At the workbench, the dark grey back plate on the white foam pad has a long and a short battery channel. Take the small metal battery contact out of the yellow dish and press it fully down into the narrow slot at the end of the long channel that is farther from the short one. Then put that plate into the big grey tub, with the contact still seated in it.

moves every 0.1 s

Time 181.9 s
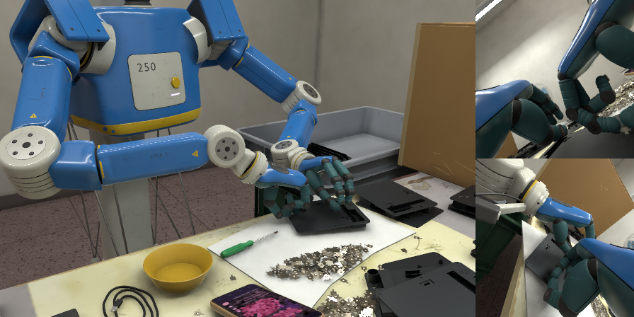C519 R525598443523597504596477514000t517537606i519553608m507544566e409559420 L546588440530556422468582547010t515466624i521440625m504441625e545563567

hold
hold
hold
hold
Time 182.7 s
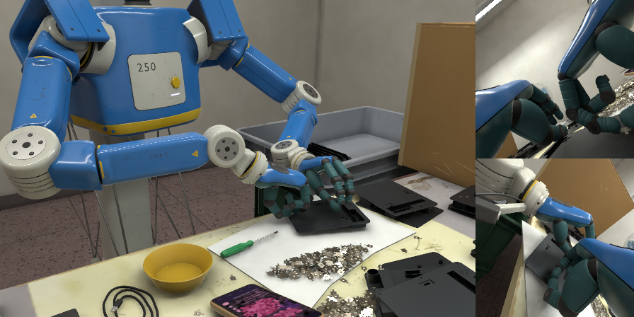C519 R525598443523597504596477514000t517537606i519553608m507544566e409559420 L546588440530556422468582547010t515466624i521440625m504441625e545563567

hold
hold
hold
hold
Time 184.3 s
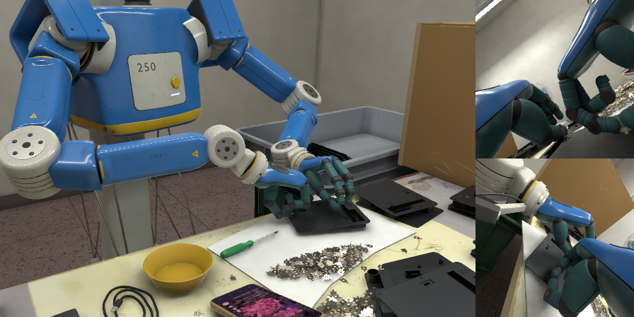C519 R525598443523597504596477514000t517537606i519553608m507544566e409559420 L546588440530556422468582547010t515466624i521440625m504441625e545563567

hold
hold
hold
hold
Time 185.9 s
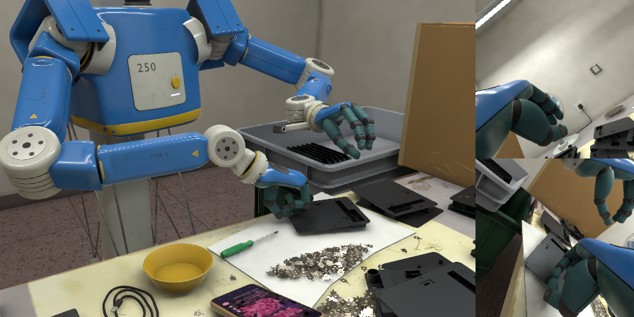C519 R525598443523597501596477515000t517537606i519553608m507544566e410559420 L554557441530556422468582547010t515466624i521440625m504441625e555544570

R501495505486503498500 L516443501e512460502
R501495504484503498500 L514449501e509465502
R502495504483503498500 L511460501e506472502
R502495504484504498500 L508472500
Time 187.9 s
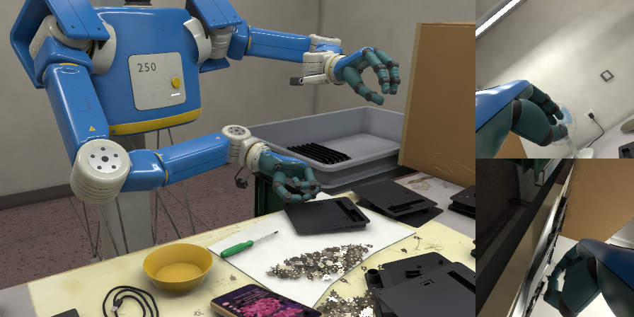C519 R531591448520538410598484515000t517537606i519553608m507544566e431570436 L562534441530556422468582547010t515466624i521440625m504441625e559527571

R503499505483503498500
R503498505484503498500
R504498505485503498500
R505499505486503498500
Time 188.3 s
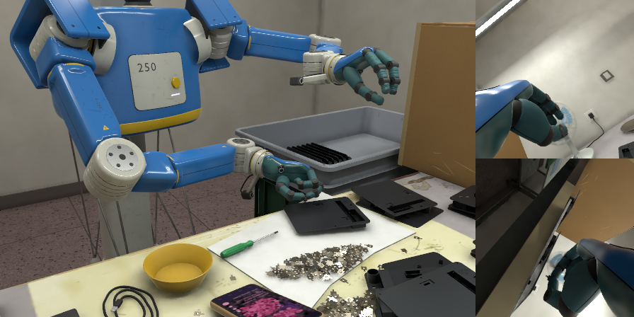C519 R532590449517517403598485515000t517537606i519553608m507544566e437571441 L562534441530556422468582547010t515466624i521440625m504441625e559527571

R507499505488503498500
R509499505490502499500e516496511
R511498505492501499500
R513498506494501499500
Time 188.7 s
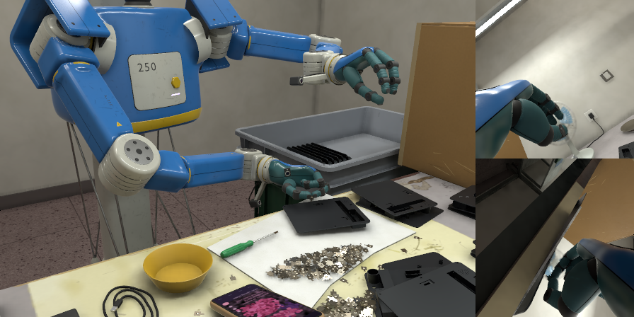C519 R536590451514502401598486514000t517537606i519553608m507544566e443570445 L562534441530556422468582547010t515466624i521440625m504441625e559527571

R515499506
R517498507498500500500
R518498507
R517498507
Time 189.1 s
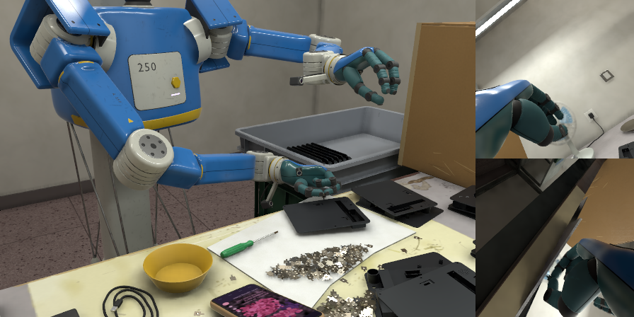C519 R543589454513498401598486513000t517537606i519553608m507544566e449569451 L562534441530556422468582547010t515466624i521440625m504441625e559527571

R515499505
R512498504
R509498504
R507498503
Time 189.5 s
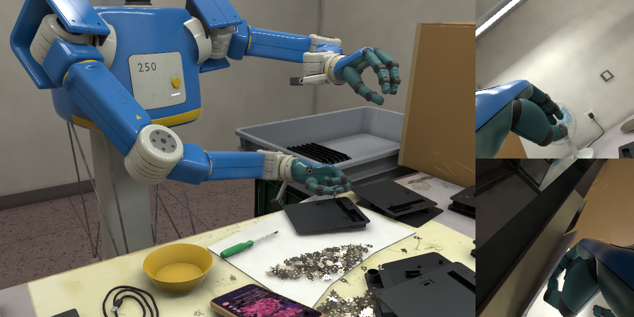C519 R549589455513498401598486513000t517537606i519553608m507544566e453568456 L562534441530556422468582547010t515466624i521440625m504441625e559527571

R504498502
hold
R499499500
hold
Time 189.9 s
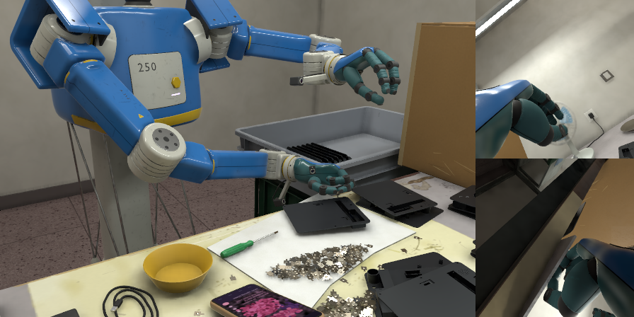C519 R551589456513498401598486514000t517537606i519553608m507544566e454568457 L562534441530556422468582547010t515466624i521440625m504441625e559527571

hold
hold
hold
hold
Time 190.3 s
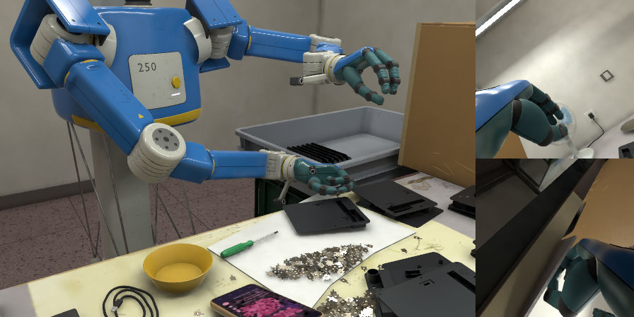C519 R551590456513498401598486514000t517537606i519553608m507544566e454568457 L562534441530556422468582547010t515466624i521440625m504441625e559527571

hold
hold
hold
hold
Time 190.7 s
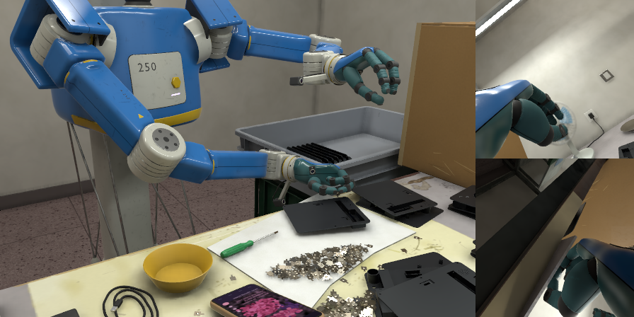C519 R551590456513498401598486514000t517537606i519553608m507544566e454568457 L562534441530556422468582547010t515466624i521440625m504441625e559527571

L497500498501502499500
L495502494502504497500
R499498500 L492504490503506494500
L488507486505509492500
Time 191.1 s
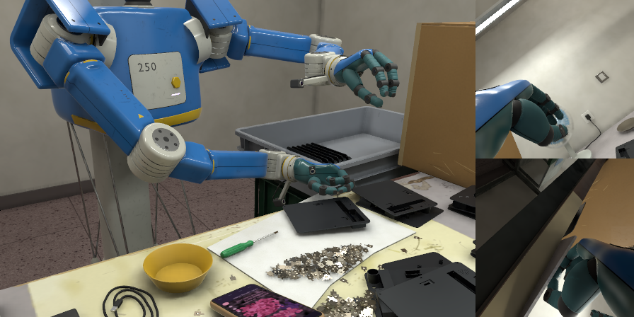C519 R551590456513498401598486514000t517537606i519553608m507544566e454568457 L560535439528556422474583550010t515466624i521440625m504441625e559527570

L485510483506512491500
L482512481507514489500e500504486
L479515480507517486500
L476517479507520484500
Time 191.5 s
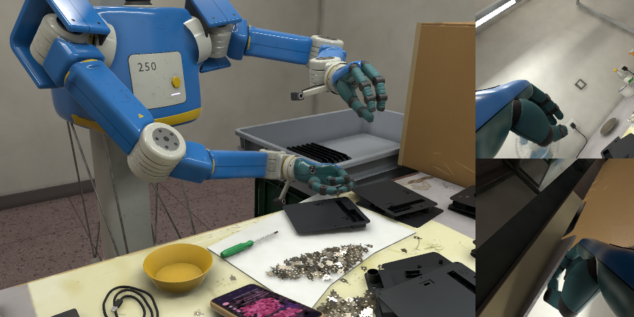C519 R551589456513498401598486514000t517537606i519553608m507544566e454567457 L553541431522559423497580560010t515466624i521440625m504441625e559528565

L473520479508522482500
L470522480508525480500
L467525483507527478500
L467527487506529478500
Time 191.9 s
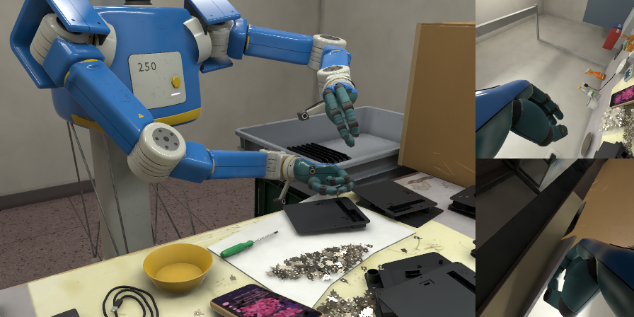C519 R551590456513498401598486514000t517537606i519553608m507544566e454568457 L541551424513562422540568561010t515466624i521440625m504441625e559527556

L466529492505531478500e497502475
L466530496504533477500e497497474
L466529501503535477500e496494473
L470529506502535479500e495495473
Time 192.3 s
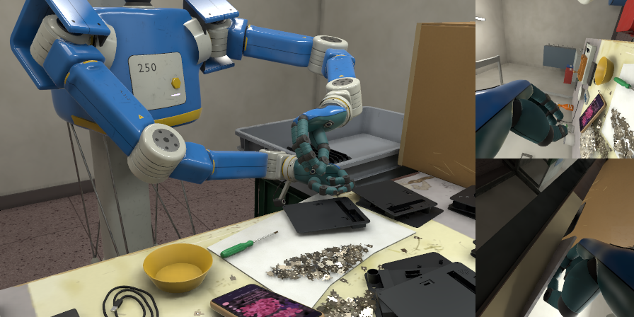C519 R551590456513498401598486514000t517537606i519553608m507544566e454568457 L527564422498564423582546535010t515466624i521440625m504441625e558527546

L473528512501536480500e494494472
L476527516501537482500e492495471
L481523520501537484500e491495472
L485520523501537486500e490495473
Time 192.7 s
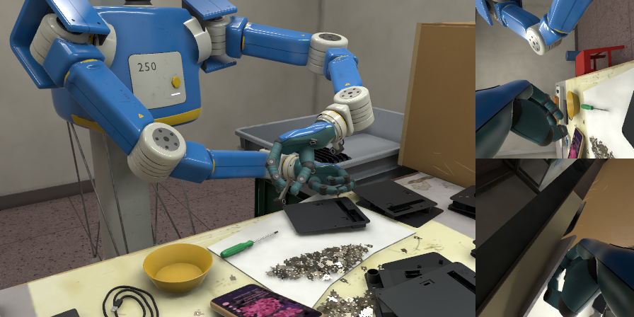C519 R551589456513498401598486514000t517537606i519553608m507544566e454567457 L518575428476567429597522488010t515466624i521440625m504441625e555525535

L490516526500536488500e491494475
L494511526501534491500e490493475
L498508526501532493500e490494477
L500504526502530495500e489492476
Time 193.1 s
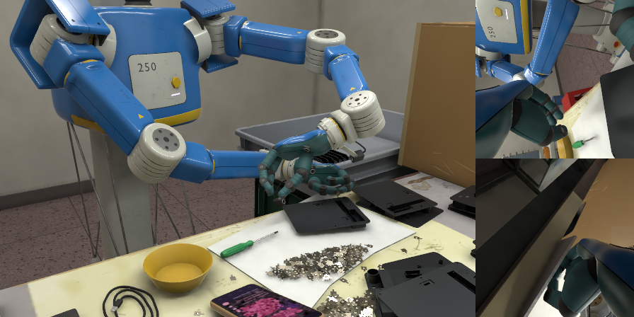C519 R551589456513498401598486514000t517537606i519553608m507544566e454568457 L515581439455571446582509444010t515466624i521440625m504441625e551522526

L502500525502527497500e490493479
L504496522502524498500e491496482
L504496519503521499500e490496484
L505494516503517500500
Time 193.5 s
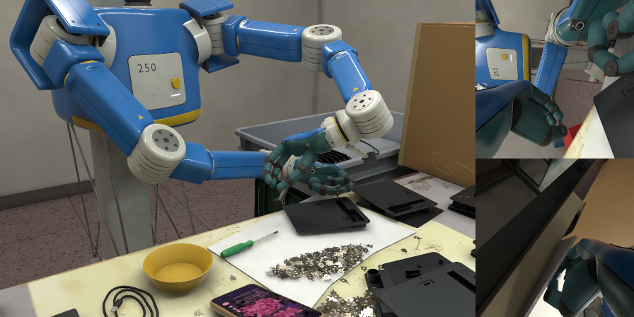C519 R551590456513498401598486514000t517537606i519553608m507544566e454568457 L516581449442574466558509419010t515466624i521440625m504441625e548520519

L504493513502514501500
L503495511502511500500
L502495507502508500500
L500497504
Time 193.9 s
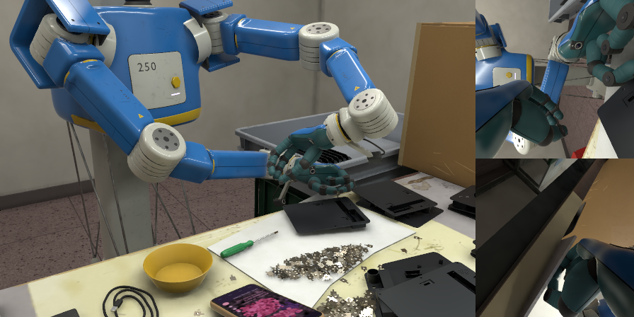C519 R551590456513498401598486514000t517537606i519553608m507544566e454568457 L518579454436574478545512411010t515466624i521440625m504441625e545519516

L499498502
hold
L499498500500500500500
hold
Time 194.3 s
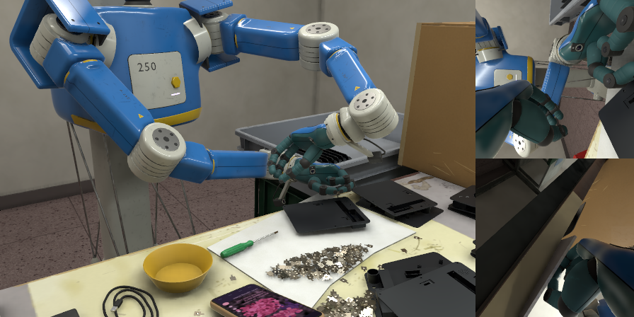C519 R551589456513498401598486514000t517537606i519553608m507544566e454568457 L518579455436574479544512411010t515466624i521440625m504441625e545519516

hold
hold
hold
hold
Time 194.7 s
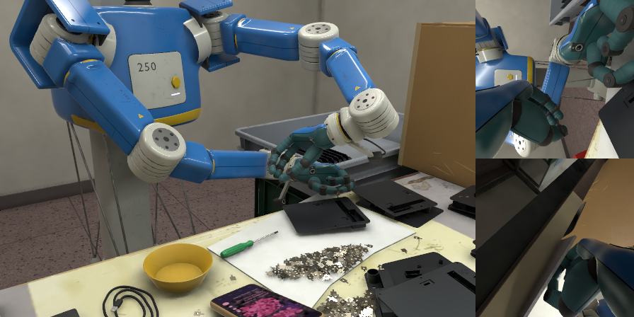C519 R551589456513498401598486514000t517537606i519553608m507544566e454568457 L518579454436574479544512411010t515466624i521440625m504441625e545519516

hold
L499506500
L500514500
L501519500
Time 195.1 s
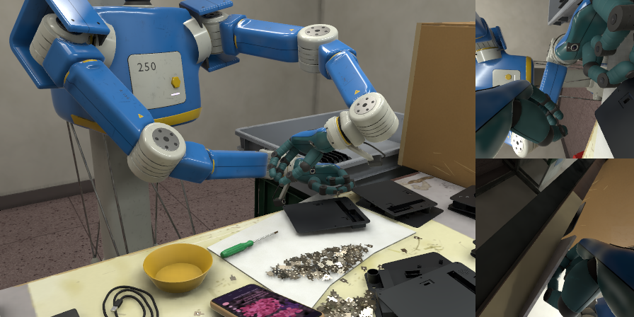C519 R551589456513498401598486514000t517537606i519553608m507544566e454568457 L518582454436574479544512411010t515466624i521440625m504441625e545521515

L502519499
L502517499
L500513500
L500509500
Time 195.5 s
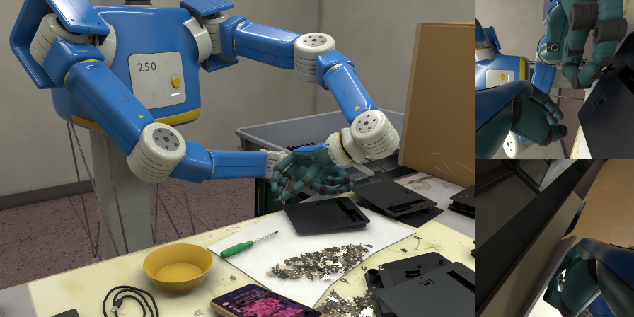C519 R551590456513498401598486514000t517537606i519553608m507544566e454568457 L520589454436574479543512411010t515466624i521440625m504441625e542525513

L500507500
L499504500
hold
hold
